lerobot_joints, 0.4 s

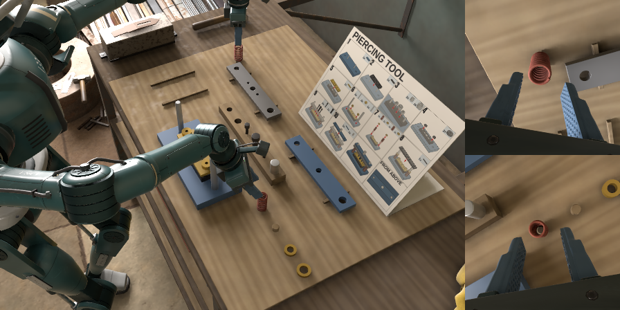R joints 108 18 -120 82 -92 51 56, 611 -65 126, 46 9 -88, 21 -98 1, 40. L joints 95 52 -104 40 -80 86 -13, 542 548 107, 0 0 -100, 0 -100 0, 44. Torso joints 426. Base. Camera 605 -768 1065, -4 65 -76, 100 6 -1
{"right_j1.pos": 108.4, "right_j2.pos": 17.7, "right_j3.pos": -120.2, "right_j4.pos": 81.6, "right_j5.pos": -92.3, "right_j6.pos": 51.5, "right_j7.pos": 55.5, "right_grip.pos": 36, "left_j1.pos": 95.0, "left_j2.pos": 52.5, "left_j3.pos": -104.1, "left_j4.pos": 40.3, "left_j5.pos": -80.1, "left_j6.pos": 85.7, "left_j7.pos": -12.7, "left_grip.pos": 40, "t1.pos": 426.2, "forward.pos": 0.0, "left.pos": 0.0, "turn_left.pos": 0.0}

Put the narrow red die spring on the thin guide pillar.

{"right_j1.pos": 106.1, "right_j2.pos": 17.1, "right_j3.pos": -120.5, "right_j4.pos": 80.2, "right_j5.pos": -94.7, "right_j6.pos": 47.7, "right_j7.pos": 53.7, "right_grip.pos": 37, "left_j1.pos": 95.0, "left_j2.pos": 52.5, "left_j3.pos": -104.1, "left_j4.pos": 40.3, "left_j5.pos": -80.1, "left_j6.pos": 85.7, "left_j7.pos": -12.7, "left_grip.pos": 40, "t1.pos": 426.2, "forward.pos": 0.0, "left.pos": 0.0, "turn_left.pos": 0.0}
